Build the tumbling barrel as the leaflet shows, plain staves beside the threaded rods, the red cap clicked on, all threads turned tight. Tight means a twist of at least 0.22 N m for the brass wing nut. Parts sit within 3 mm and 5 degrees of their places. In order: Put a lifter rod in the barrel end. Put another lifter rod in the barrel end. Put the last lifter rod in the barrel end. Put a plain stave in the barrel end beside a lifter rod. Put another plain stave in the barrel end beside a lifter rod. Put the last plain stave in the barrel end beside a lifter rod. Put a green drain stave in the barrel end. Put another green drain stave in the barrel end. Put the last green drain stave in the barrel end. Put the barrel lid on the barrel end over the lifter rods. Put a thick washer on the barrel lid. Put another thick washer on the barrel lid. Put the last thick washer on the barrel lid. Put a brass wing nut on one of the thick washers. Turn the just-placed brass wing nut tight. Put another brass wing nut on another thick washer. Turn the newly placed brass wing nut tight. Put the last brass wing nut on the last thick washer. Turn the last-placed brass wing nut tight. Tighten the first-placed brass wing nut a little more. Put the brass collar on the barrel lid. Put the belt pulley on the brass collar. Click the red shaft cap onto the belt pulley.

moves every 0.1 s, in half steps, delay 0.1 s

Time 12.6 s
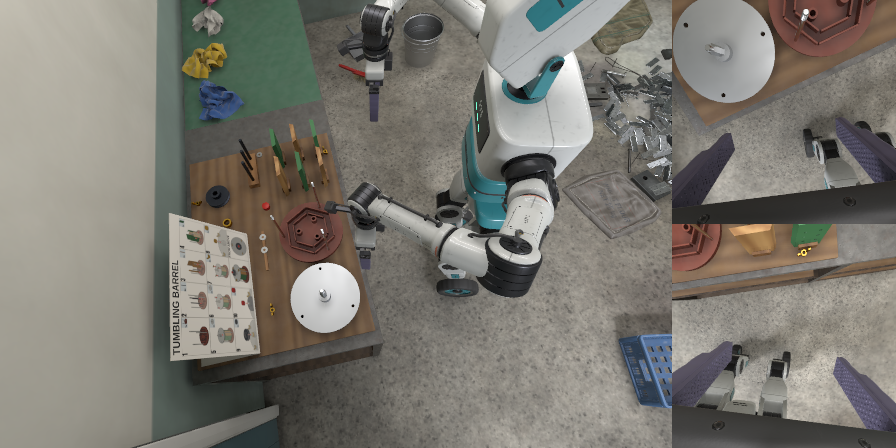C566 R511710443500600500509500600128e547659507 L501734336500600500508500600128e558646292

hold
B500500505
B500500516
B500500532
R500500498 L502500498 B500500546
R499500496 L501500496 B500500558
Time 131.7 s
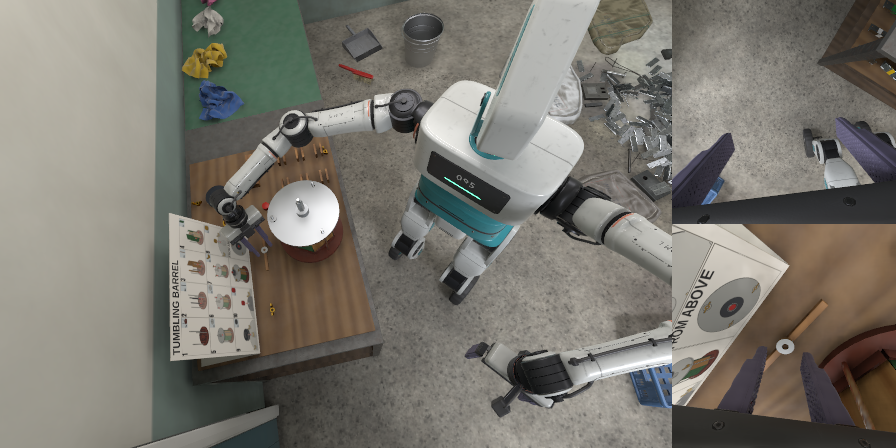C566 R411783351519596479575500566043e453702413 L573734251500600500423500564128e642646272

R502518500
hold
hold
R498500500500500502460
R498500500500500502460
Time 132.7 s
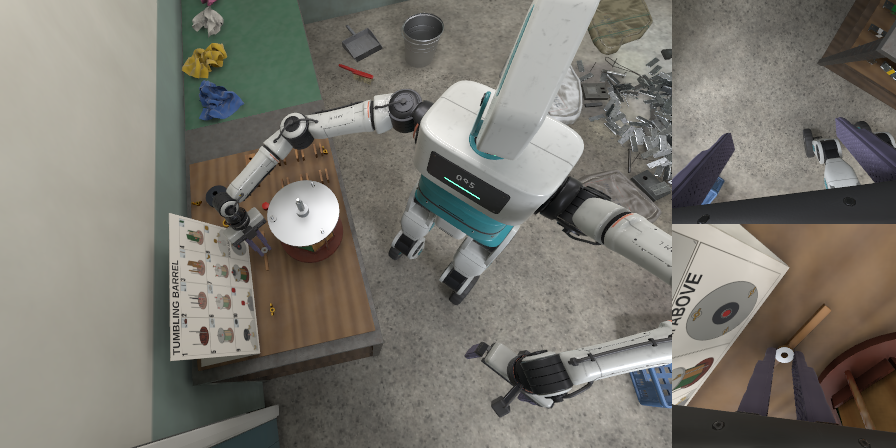C566 R411785351518596479575500566021e453702413 L573734251500600500423500564128e642646272

R500476500
R500452500
R500430500
R502416500
R500406502e496458511
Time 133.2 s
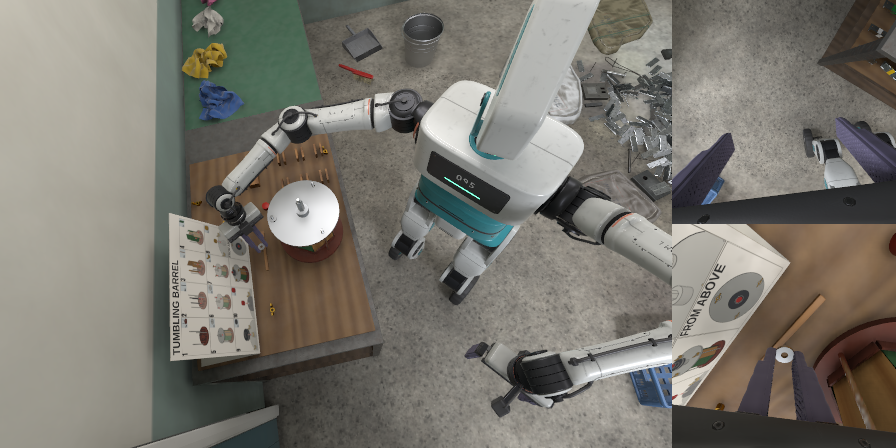C566 R411771351518596479575501566021e453697417 L573734251500600500423500564128e642646272

R502402502
R502402502
R508404501
R529410501
R553422501
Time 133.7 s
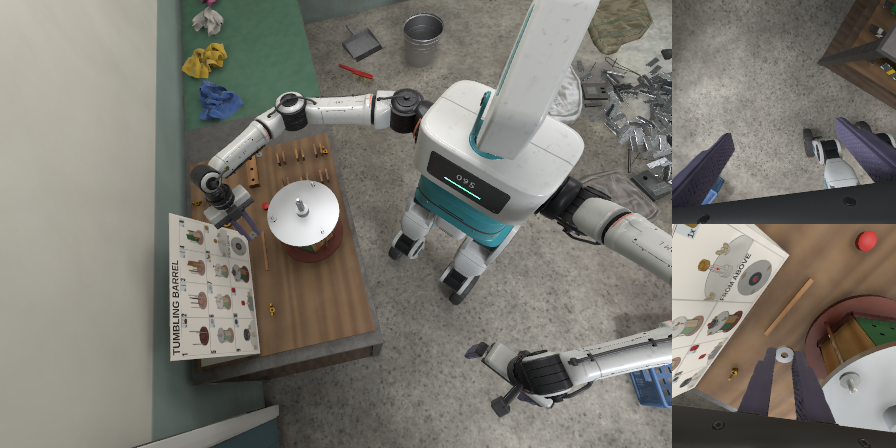C566 R414744351518596479575501566021e452687420 L573734251500600500423500564128e642646272

R575446502
R592470503
R598484504
R600488503
R602490501
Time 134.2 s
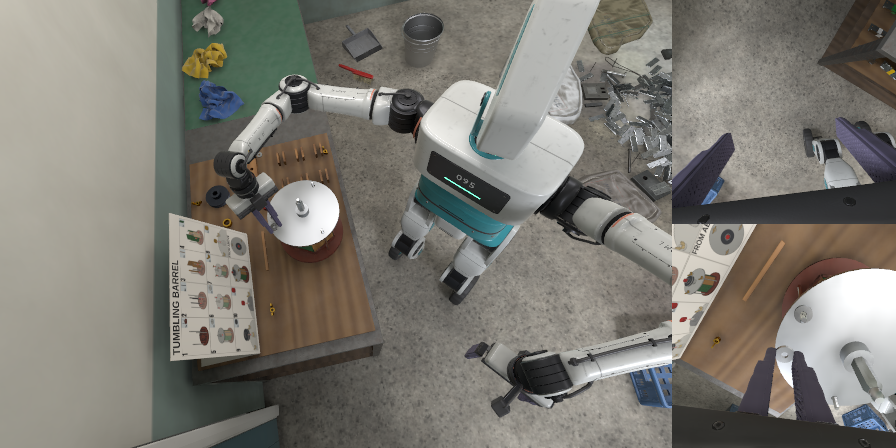C566 R435735352517596479575501566021e454685432 L573734251500600500423500564128e642646272

R602492501
R600492501
R594496502e507494517
R571508502e504496513
R545520501e504502510
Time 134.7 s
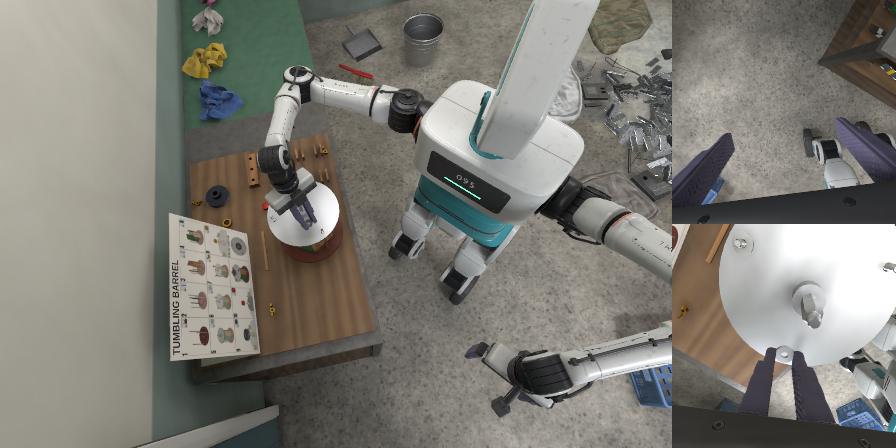C566 R462734353517596479575501566021e457685440 L573734251500600500423500564128e642645272

R522518500
hold
hold
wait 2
R503502495
R505504493
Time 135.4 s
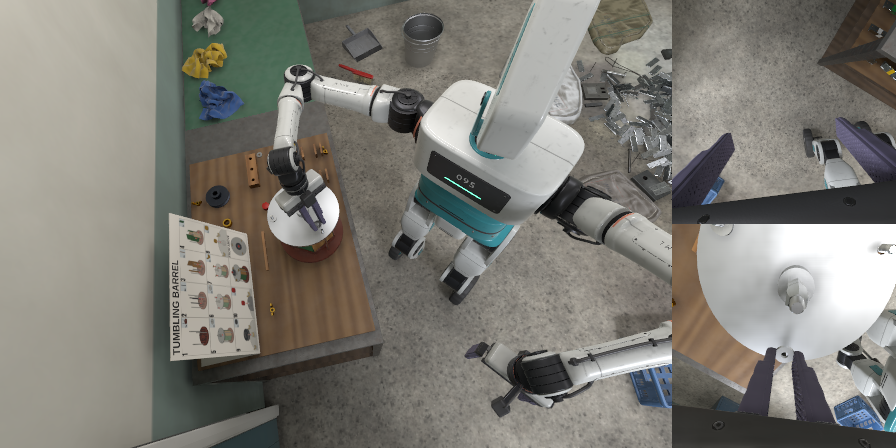C566 R465736353518596479575500566021e457685441 L573734251500600500423500564128e642645272

R507504493
R507504491
R507504491
R507504493502500500500
R507504493
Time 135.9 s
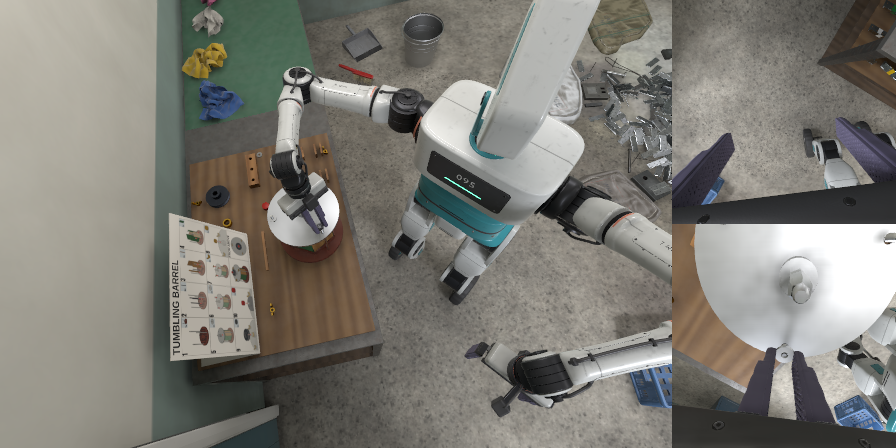C566 R467737351518596479575500566021e457685439 L573734251500600500423500564128e642645272

R505506493
R501508496
R500510500
R500512502
R500512500
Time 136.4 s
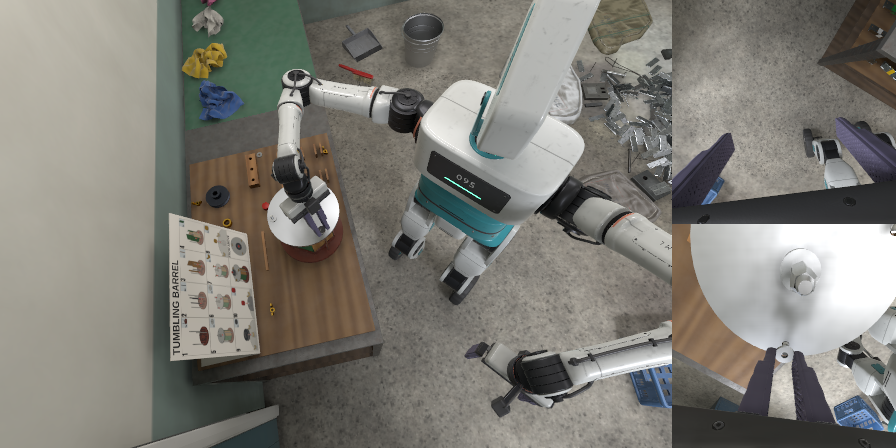C566 R468739349518596480575500566021e456686437 L573734251500600500423500564128e642645272

R500512500
R500512500
R500510500
R500510500
R500512500
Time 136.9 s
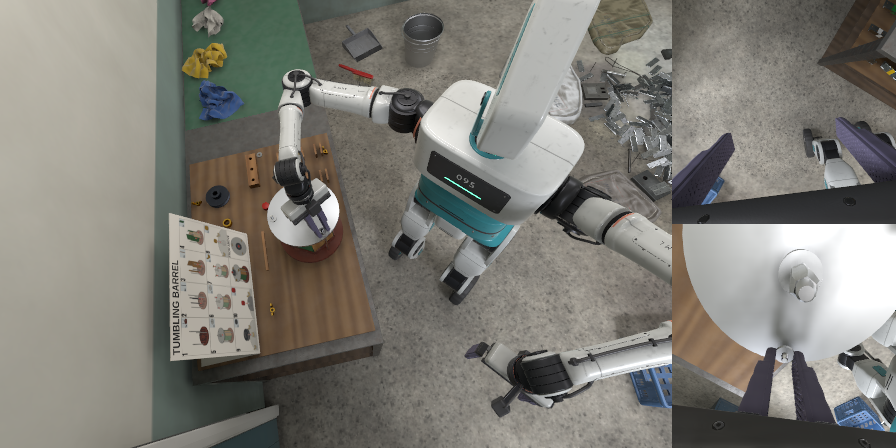C566 R468742349518596480575500566021e456686437 L573734251500600500423500564128e642645272

R500510500
R500506500
hold
hold
R500502500500500500513
hold
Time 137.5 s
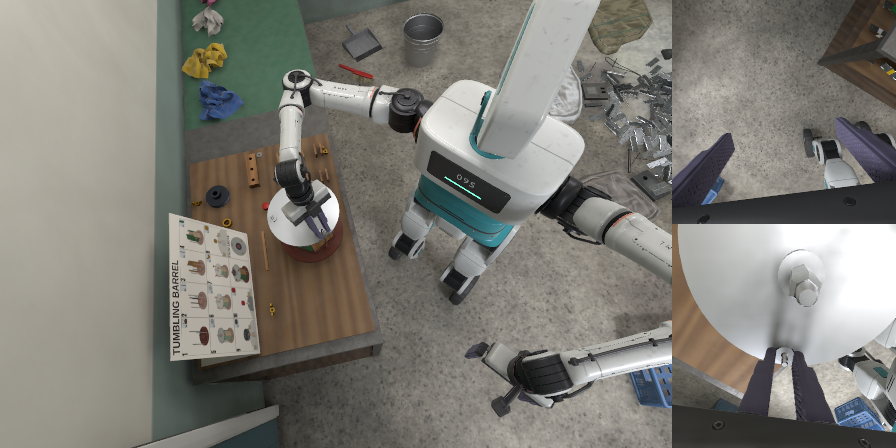C566 R468744349518596480575500566021e456687438 L573734251500600500423500564128e642645272

hold
hold
R500496500
R500474500
R500446500
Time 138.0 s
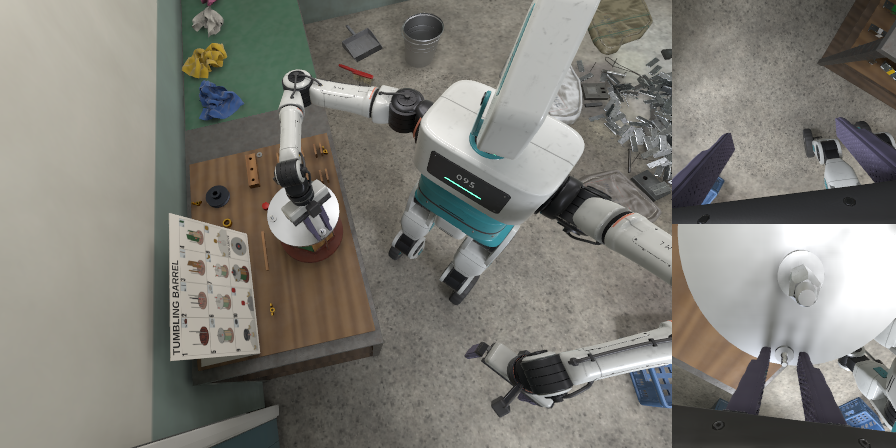C566 R468742349518596480575500566034e456686438 L573734251500600500423500564128e642645272

R500426500
R498414502502502500500
R487414518504508499500
R474424537506514499500e507476515
R459450560508524497500
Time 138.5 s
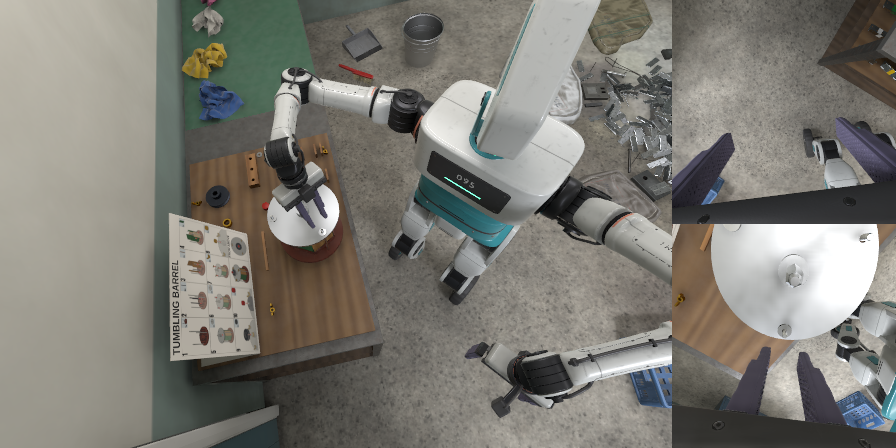C566 R466722352517597481577499563034e456682436 L573734250500600500423500564128e642645272

R446476578510532496503
R441492585510536498500
R439498585512536500500
R441502585512536500500
R439506585510536498500
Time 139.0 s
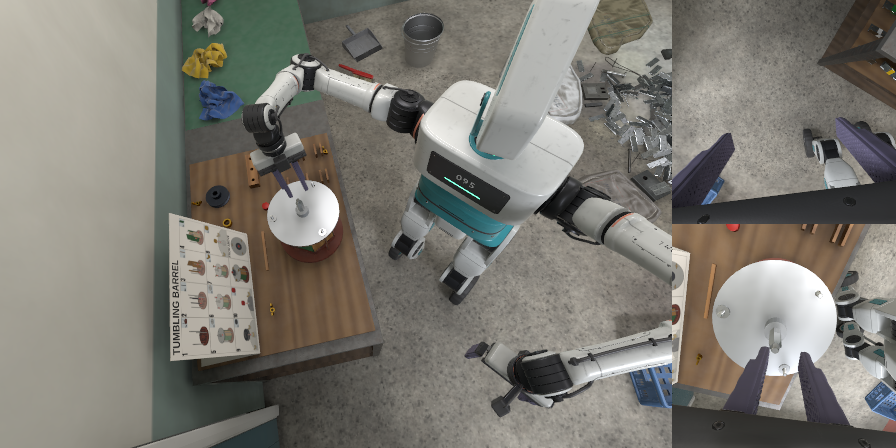C566 R449717376514598484594492533037e462683451 L573734251500600500423500564128e642646272

R439512585510536498500
R441522585510534500500
R445534580511534502500
R448546576510532500503
R451554571508530501500
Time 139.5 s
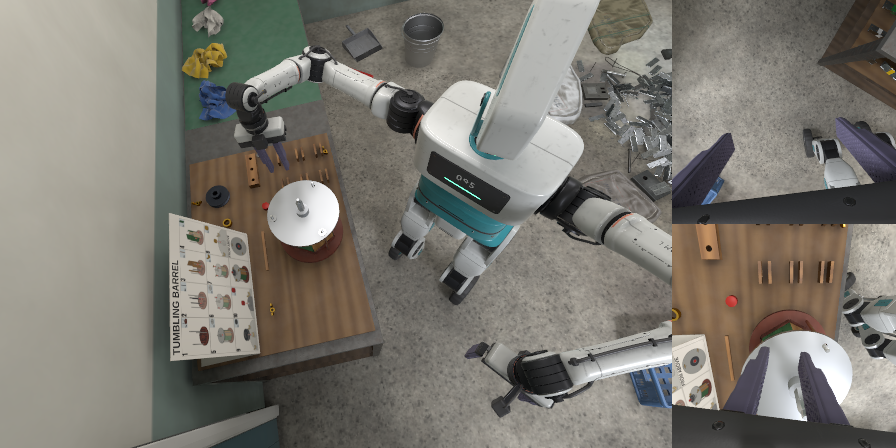C566 R434724399510599489599490499037e469686461 L573734251500600500423500564128e642646272

R453560569509528503500
R452564567507528503500
R452564567507530503500
R452562567507530503500
R452562567507528503500
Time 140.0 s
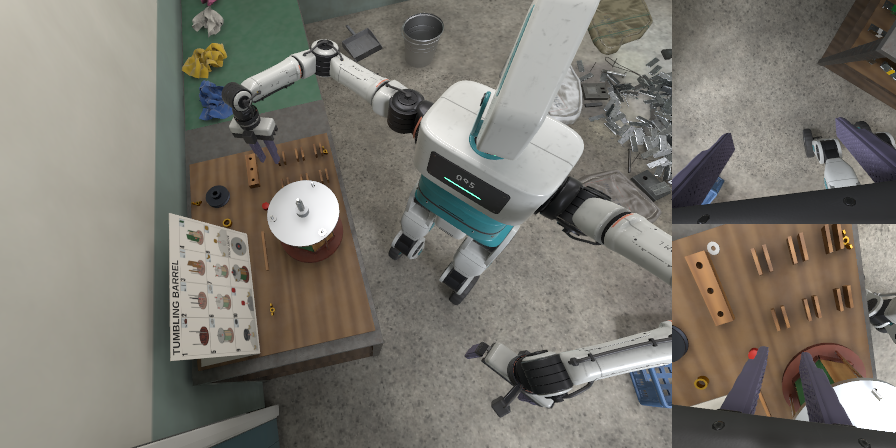C566 R422740416507599492596491474040e474687467 L573734251500600500423500564128e642646272

R452562567505528503500e507508507 Le500498500
R452564567505528503503
R452562567505530503500
R453564569507530503500
R452562567507528505500
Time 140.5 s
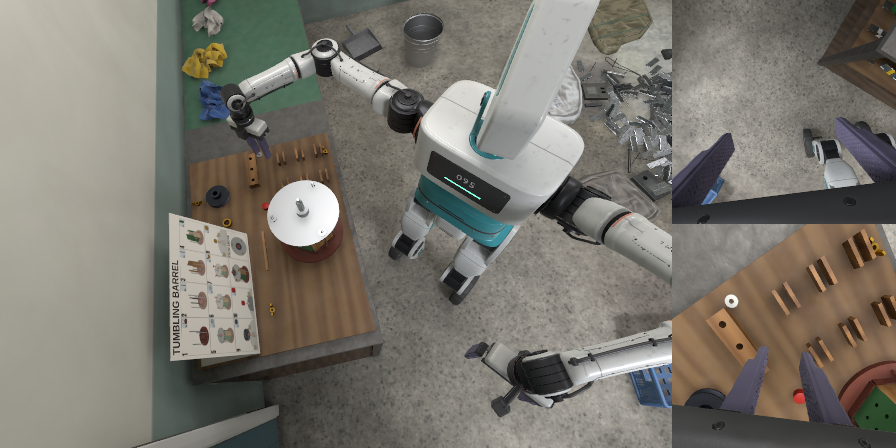C566 R409757435504600496585494448043e476688468 L573734251500600500423500564128e642646272

R452562565505528505500
R452562565505528503500
R455562560505526503500
R467556544503520504500
R480546526501512504500
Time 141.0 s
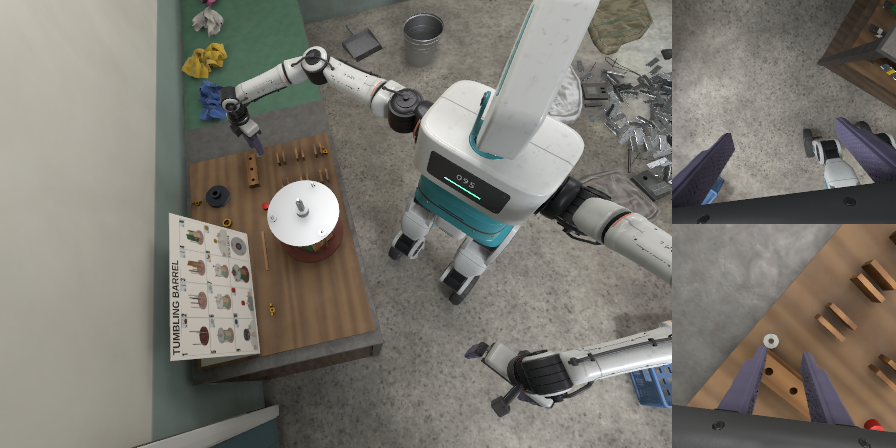C566 R397776453502600499568499427043e468689460 L573734251500600500423500564128e642646272

R491526510501506504500
R496508503
hold
hold
R500518500
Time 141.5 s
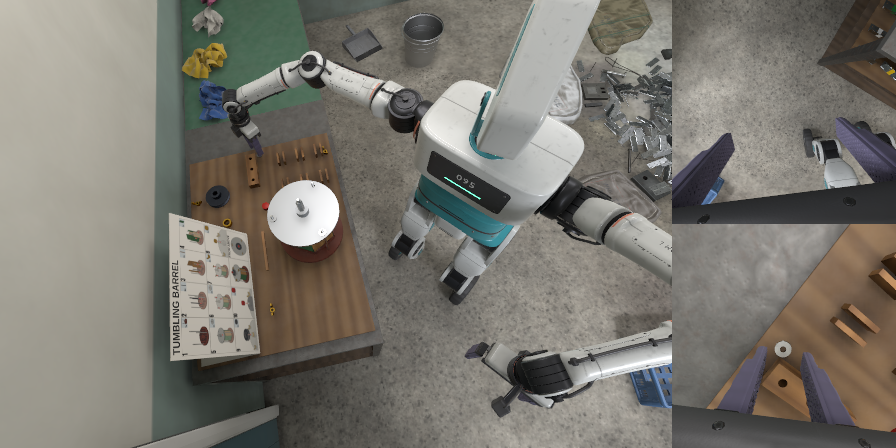C566 R395779455500600500566500425043e467690458 L573734251500600500423500564128e642646272

R498538502
R498540502502498500500
R500532500
R500516500
R500504500
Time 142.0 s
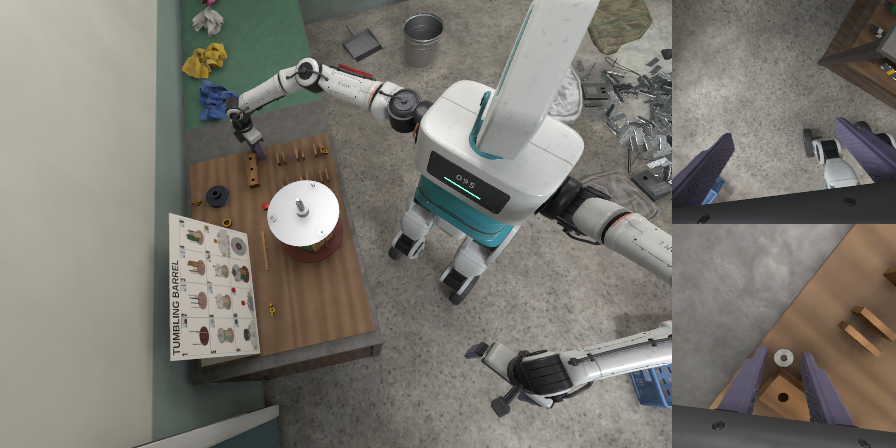C566 R395788455500600501567500426043e465692455 L573734251500600500423500564128e642646272

R500500500
R500500500500500500460
R500500500500500500460
R500500500500500500460
R500500500500500500470
hold
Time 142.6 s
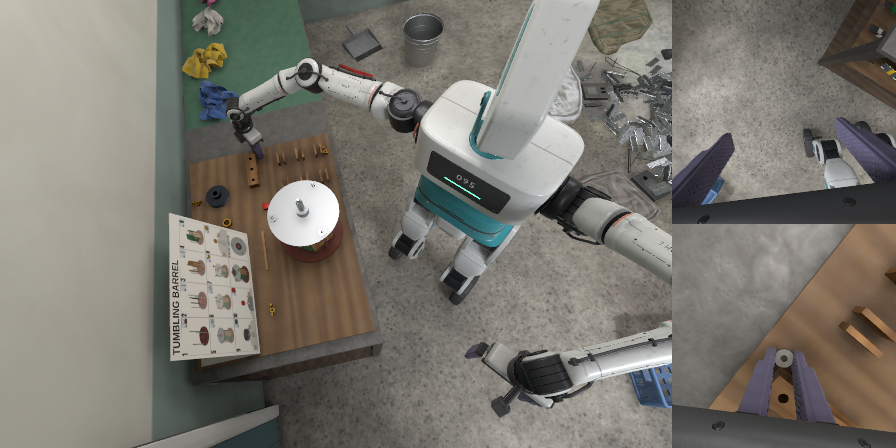C566 R395788455500600501567500426021e465692455 L573734251500600500423500564128e642646272

hold
R500496500
R500476500
R502452500
R509432492
R519424483
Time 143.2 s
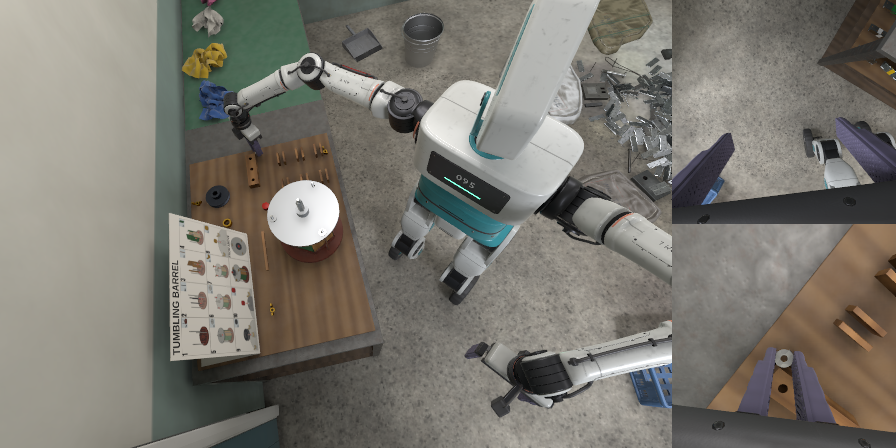C566 R396780455500600501567501426021e466690457 L573734251500600500423500564128e642645272

R541432465
R558444448e544500547 Le500500500
R569452438
R572458435
R573462437
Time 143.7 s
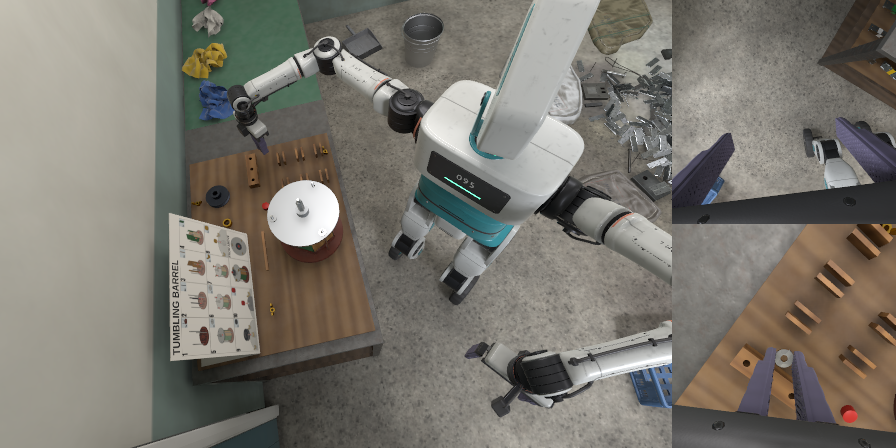C566 R409764442499600501567502426021e478689470 L573734251500600500423500564128e642645272

R572462435
R574460435e518504513
R574460435e512508508
R574462433
R574462433
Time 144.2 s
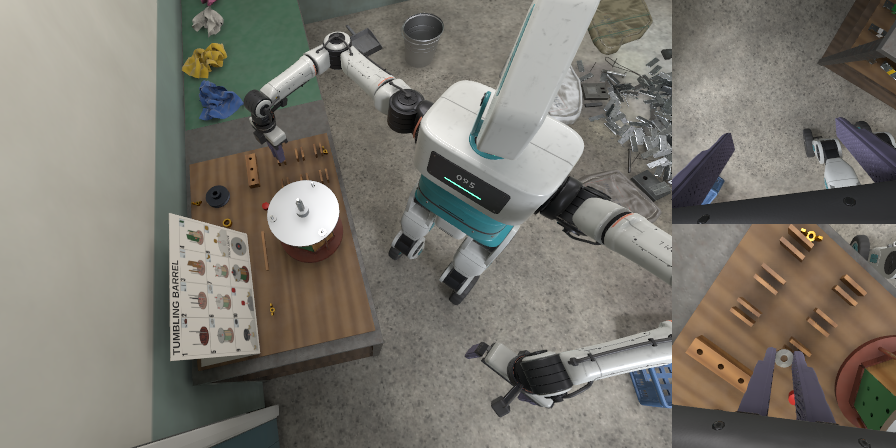C566 R428752425499600501567502426021e484689475 L573734251500600500423500564128e642646272

R574462435
R574462435
R574460435
R574460433
R574462433
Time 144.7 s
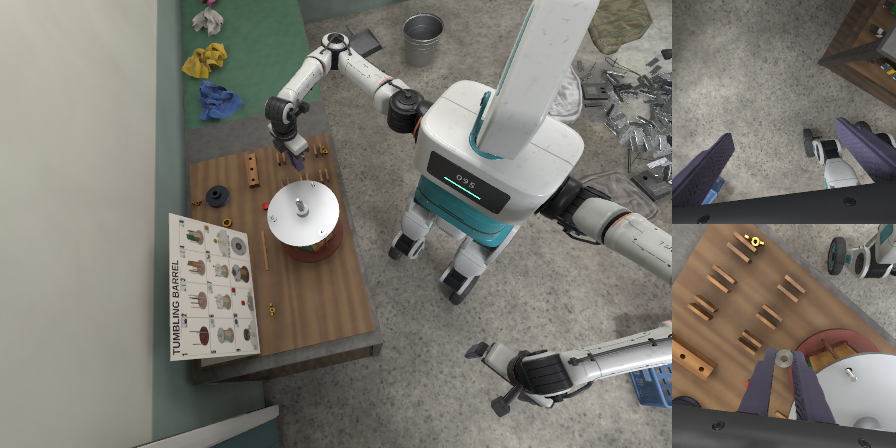C566 R448741407499600501567502426021e482688474 L573734251500600500423500564128e642646272

R571466437
R556484450
R539504465
R519510483
R507504495
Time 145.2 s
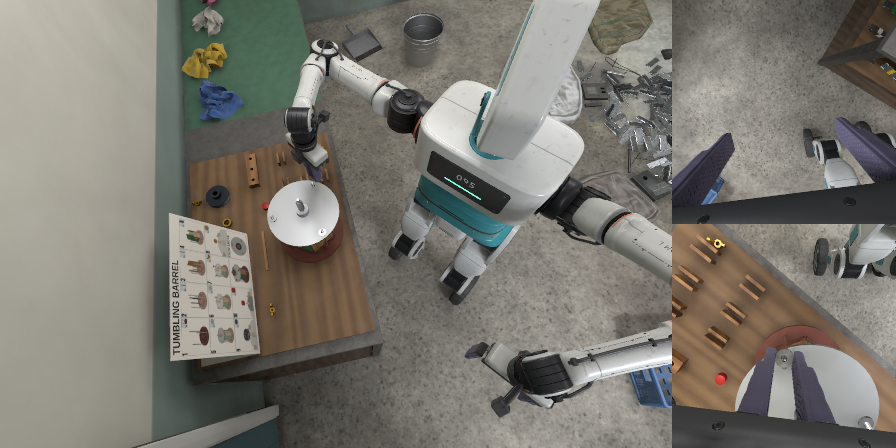C566 R462737394499600501567501426021e474687466 L573734251500600500423500564128e642646272

hold
hold
hold
R497502496
R493504493
R491504493
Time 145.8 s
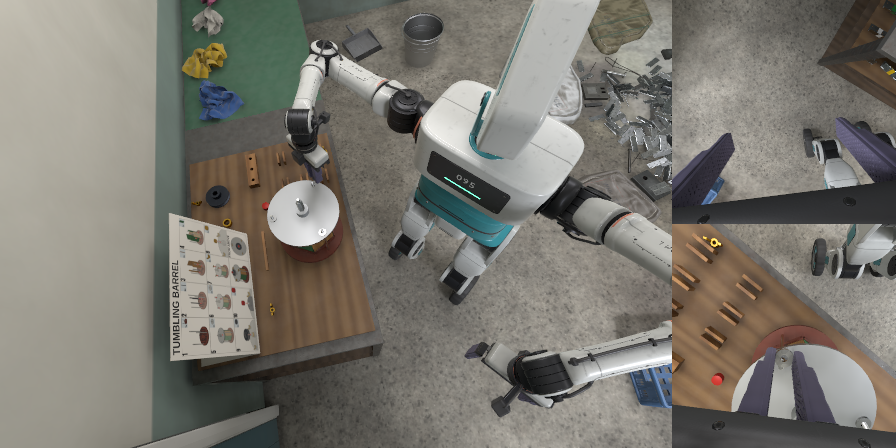C566 R462737394500600501567500426021e473687465 L573734251500600500423500564128e642646272

R491504493
R493504493
R493504493
R491504493
R491504493
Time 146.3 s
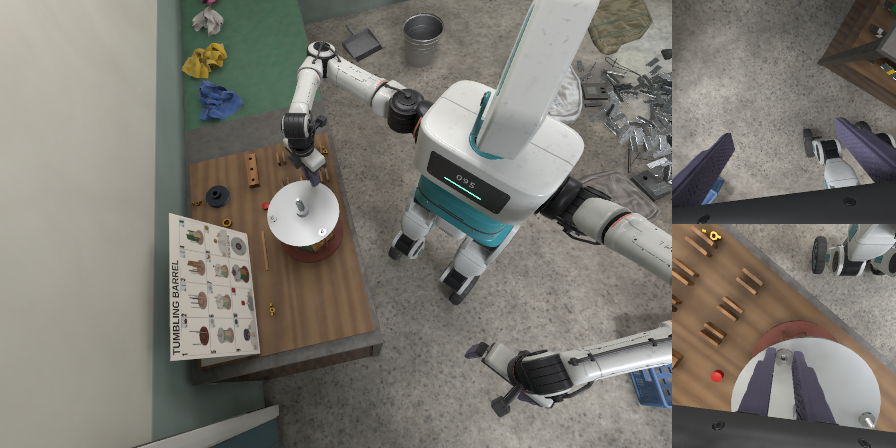C566 R460738392500600501567500426021e472687464 L573734251500600500423500564128e642646272

R495506495498500500500
R500508498
R500510500
R500512500
R500512500
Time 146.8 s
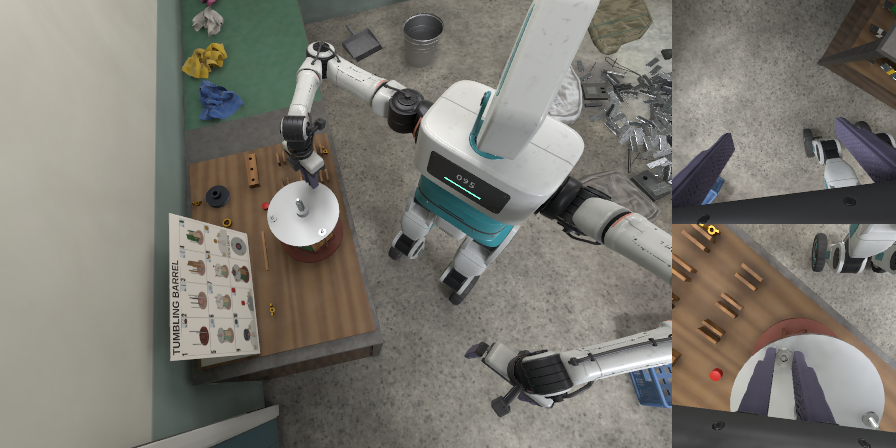C566 R459741391500600500567500426021e472687464 L573734251500600500423500564128e642646272

R500512500
R500512500
R500510500
R500510500
R500512500
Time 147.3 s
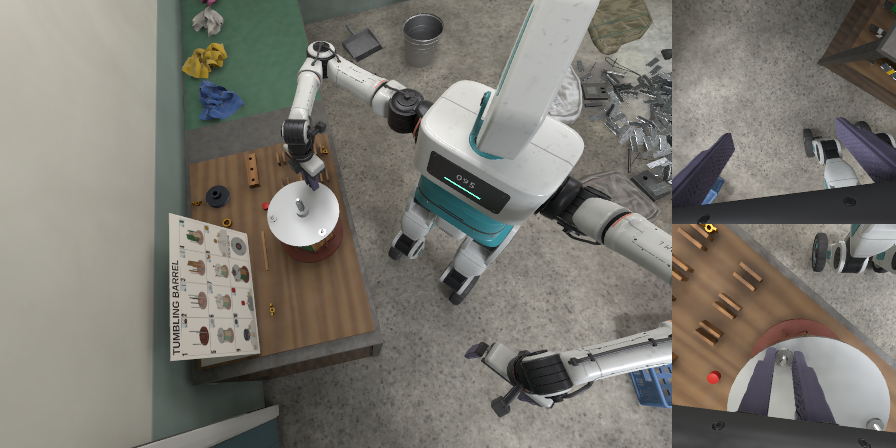C566 R459744391500600500567500426021e472687464 L573734251500600500423500564128e642646272

R500510500
hold
hold
R500504500502500498513
hold
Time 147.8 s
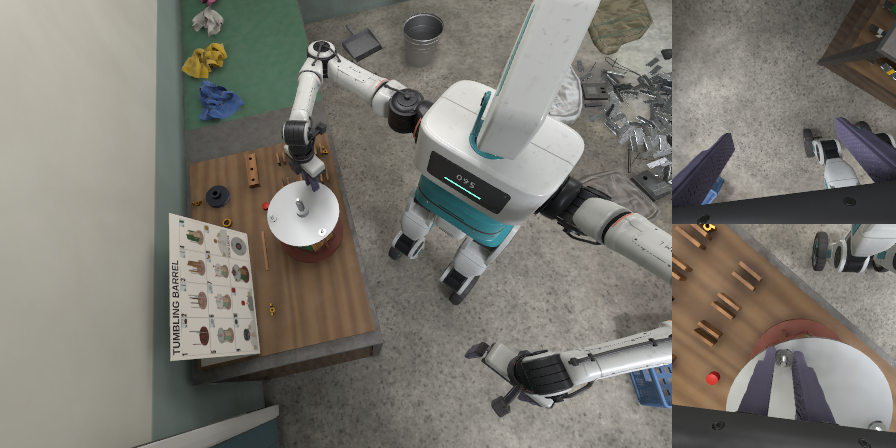C566 R459745391500600500567500426021e472687465 L573734251500600500423500564128e642646272

hold
hold
hold
hold
R500492500
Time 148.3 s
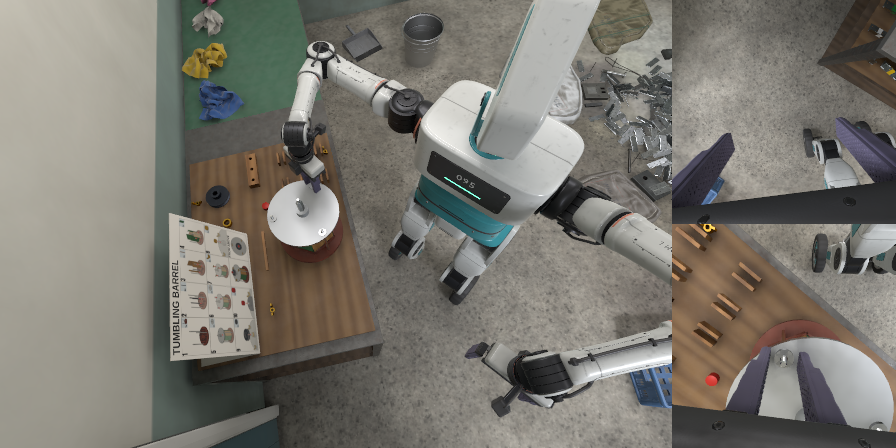C566 R459745391501600500567500426034e472687464 L573734251500600500423500564128e642646272

R500470500
R500452510498504500503
R504456534500510500500e520508521 Le502500500
R506472560500514500504
R506490582500520500500
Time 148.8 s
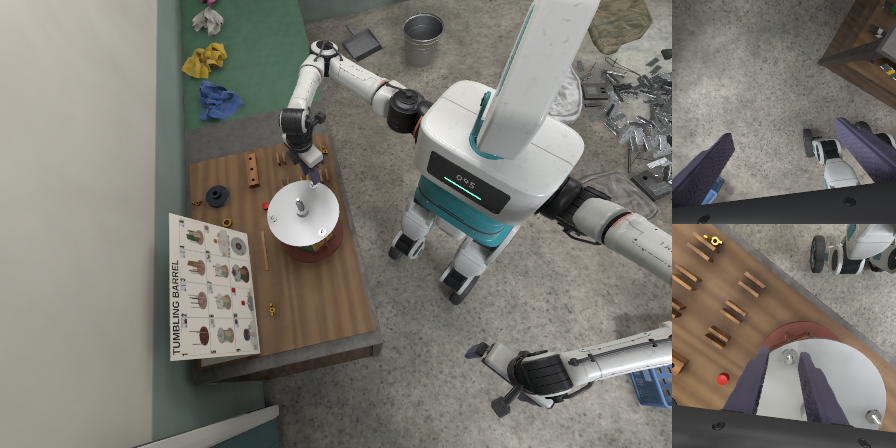C566 R459736398500600500562499422041e476688469 L573734250500600500423500564128e642646272

R506506594502522500505
R508522594502522498500e592494566
R507536590502522500503e601478558
R506548584502522500500
R507558578500520500503
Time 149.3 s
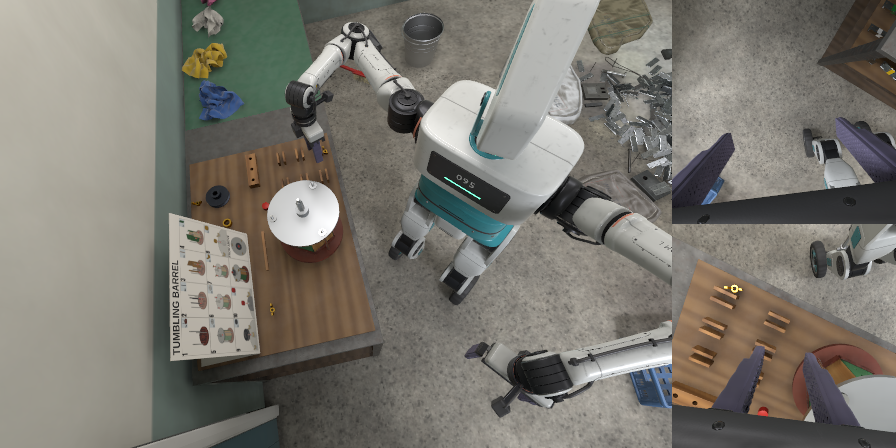C566 R461741421501600500546500411049e497688483 L573734251500600500423500564128e642646272

R506566574500518500500
R506568572502516502504e570502519
R506568570502516502500e561506514
R505568568500518500503e554506509
R504568570500518500500e550506506 Le500502498
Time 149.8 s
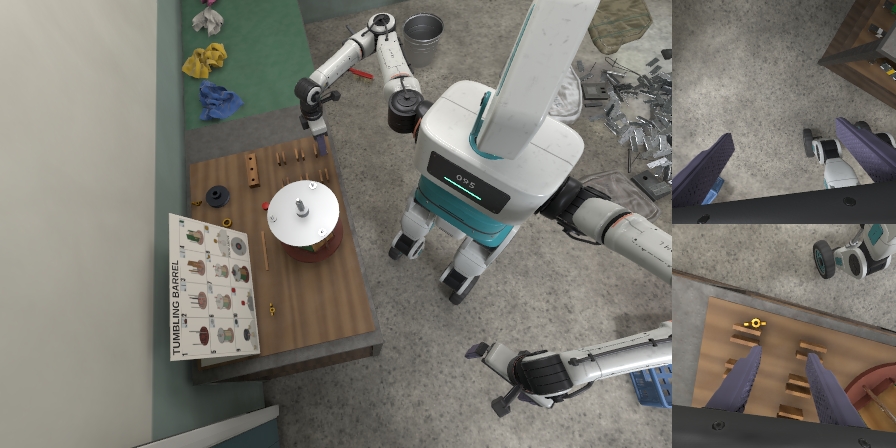C566 R463760441501600500530500405059e518688489 L573734251500600500423500564128e642646272

R504564562502514502500e539510502
R503554542502510502500
R502540524500506500500
R500520510
R500506502
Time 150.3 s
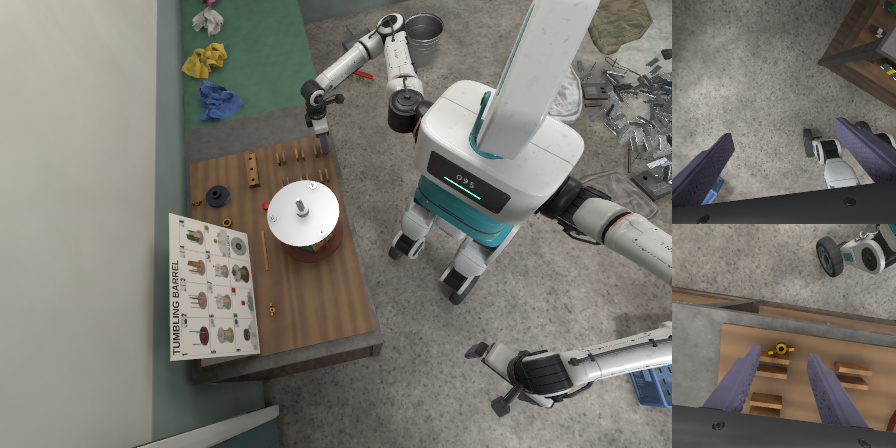C566 R464775453501600500520500402059e526690490 L573734251500600500423500564128e642646272

hold
hold
R500516502e492490499
R500534502500500502500e488478500
R498544502e477476498
R498544502e475478498
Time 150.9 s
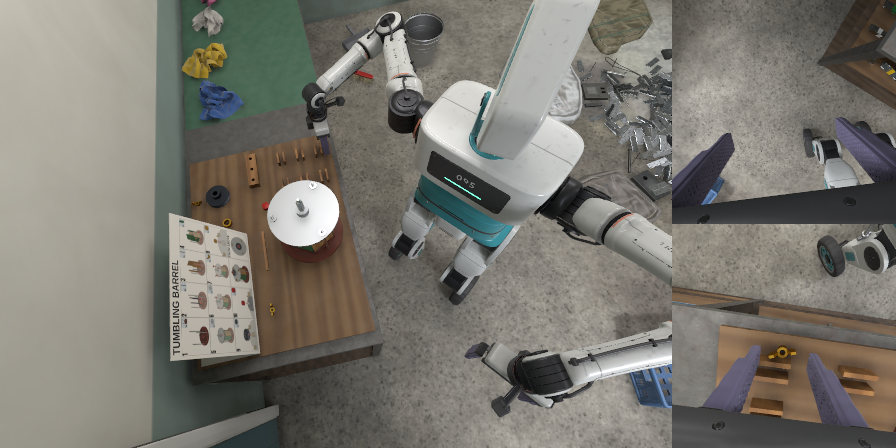C566 R464780453500600500520500402059e523686490 L573734251500600500423500564128e642646272

R500538502e479492497
R500528502500500502460
R500514500500500502460
R500504498500500500460
hold
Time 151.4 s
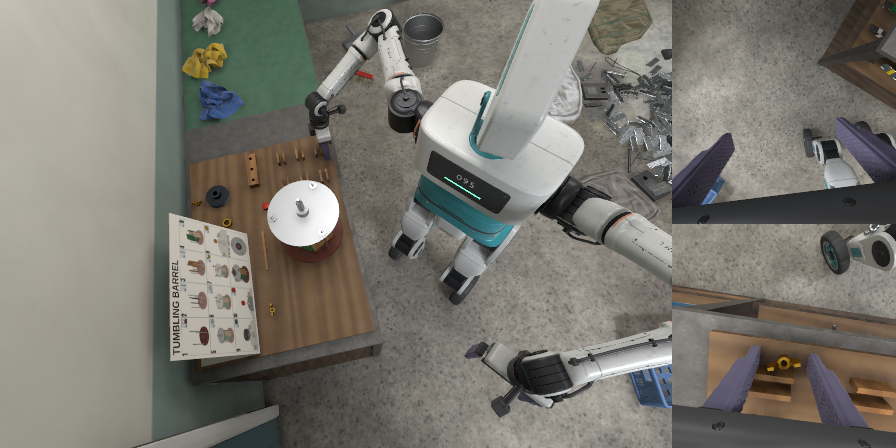C566 R464787454500600500520500402058e520685489 L573734251500600500423500564128e642646272

R500500500500500500460
R500500500500500500490
R502496500500500500490
R500476500500500500490
R500454500
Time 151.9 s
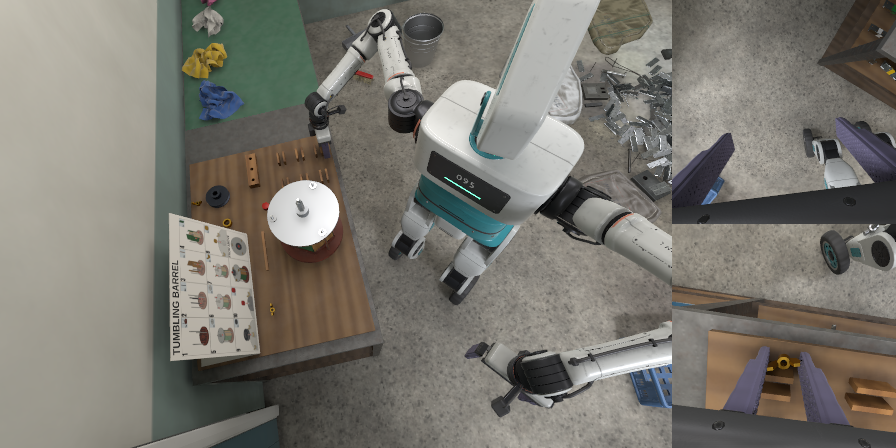C566 R464787454500600500520500402037e520685489 L573734251500600500423500564128e642646272

R493434497500494500500
R482424491500484500500e502486498
R462432480500464498500e477494498
R442446469500446498500e446500493
R433458461502438500500e431502489
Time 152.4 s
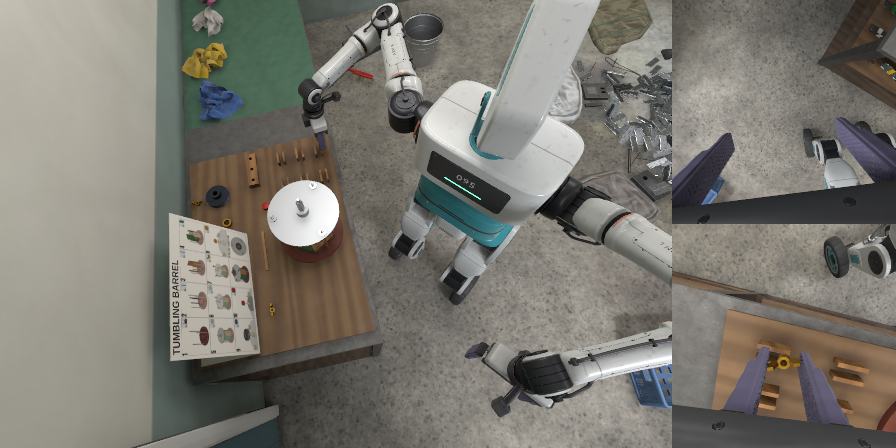C566 R458769451500600500539500408037e517681489 L573734251500600500423500564128e642646272

R436462456502436500500e426506484
R443462453500436500500e432508481
R449464450500436500500
R458464444500436500500
R466464441500436500500
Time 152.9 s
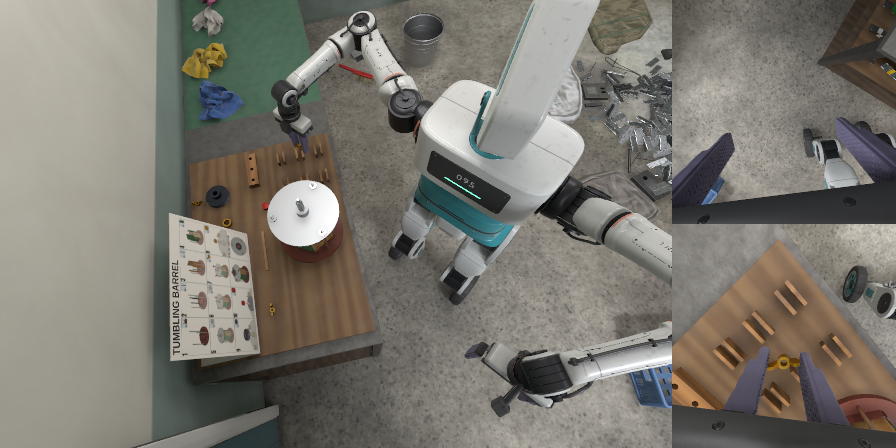C566 R442758438500600501585500448037e498682483 L573734251500600500423500564128e642646272

R477464437500438500500
R485464434500438500500
R497466432500436500500e453512471
R507466432500436500500e459516474
R515464433498436500500
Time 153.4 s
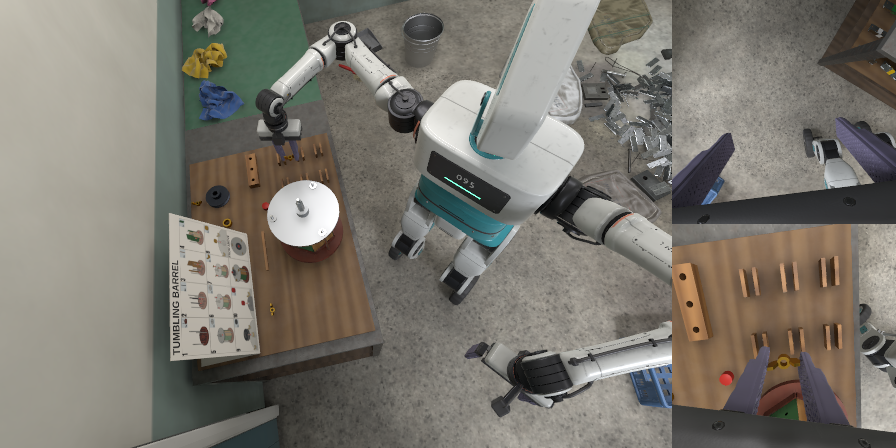C566 R438748420500600501600500506037e485685476 L573734251500600500423500564128e642646272

R526464435500436498500
R536464437500438498500
R540464438500438500500
R547464443500438500500
R550470447500440498500
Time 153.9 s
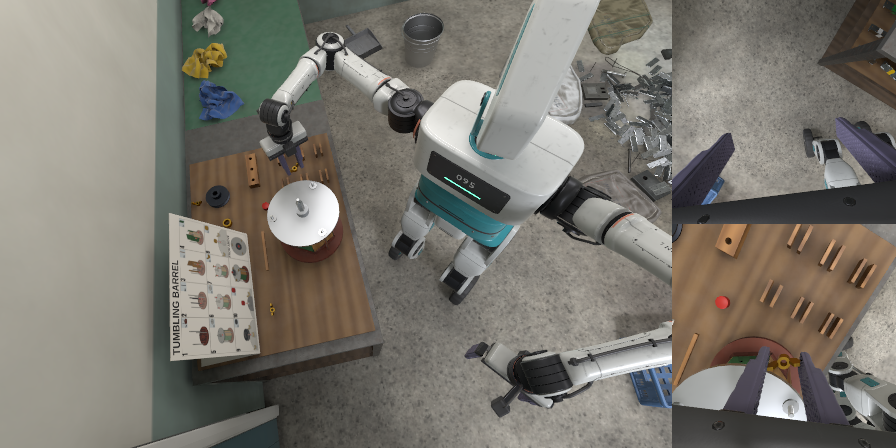C566 R445739404499600501582500557037e478685470 L573734251500600500423500564128e642646272

R540488459500454498500
R526506473500470498500
R514510487500486498500
hold
R500500500
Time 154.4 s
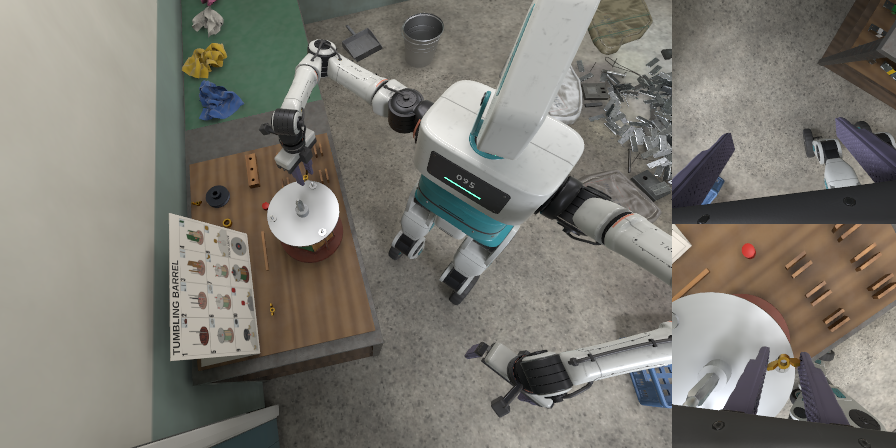C566 R454737394500600501555500583037e472686465 L573734251500600500423500564128e642646272

R498500500500500500500
hold
R500500500
R506502497
R509502494
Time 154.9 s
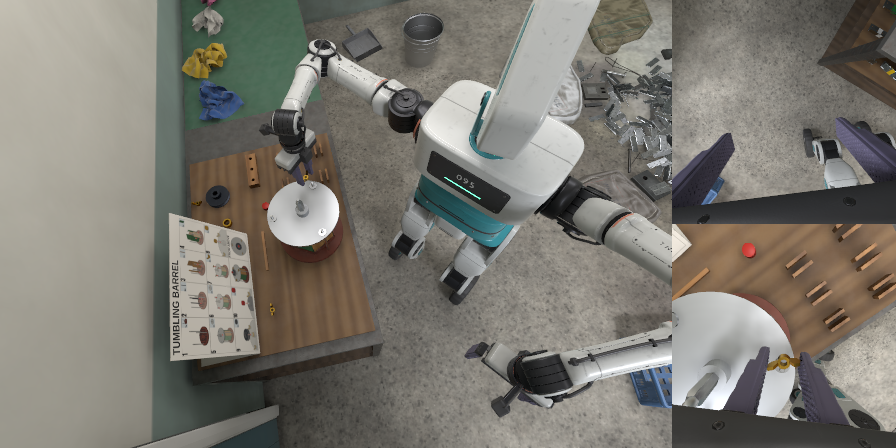C566 R454737394500600501555500583037e472686465 L573734251500600500423500564128e642646272

R509504494
R509504494
R509504494
R509504494498500500500
R509504494
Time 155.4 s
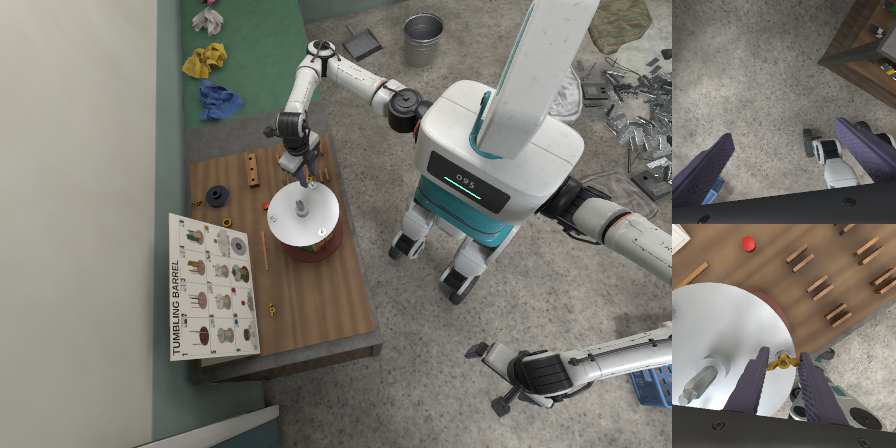C566 R457738392500600500555500583037e472686464 L573734251500600500423500564128e642646272

R507504495
R504508497
R502510500
R500510500
R500510500
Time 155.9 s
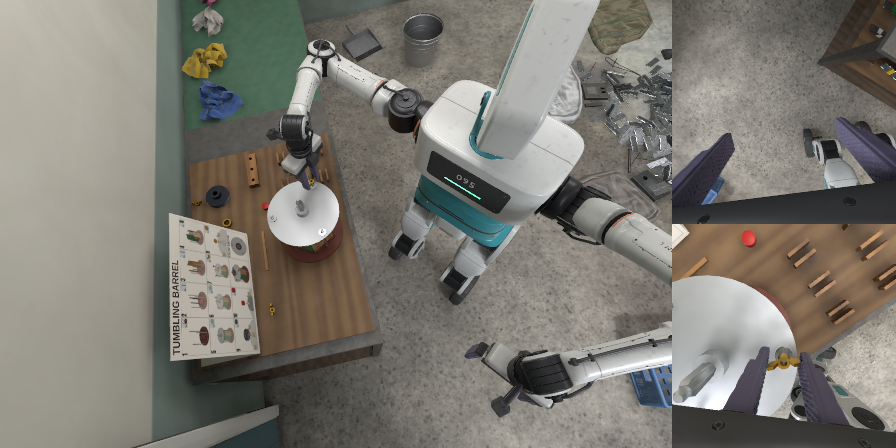C566 R458740392500600500555500583037e472686464 L573734251500600500423500564128e642646272

R500512500
R500512500
R500510500
hold
hold
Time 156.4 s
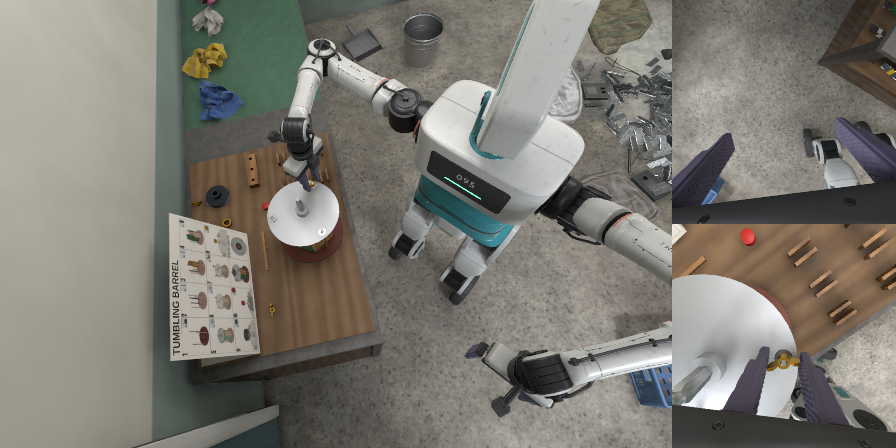C566 R458742392500600500555500583037e473686465 L573734251500600500423500564128e642646272

R500500500
hold
hold
hold
hold
R500500500500500500517
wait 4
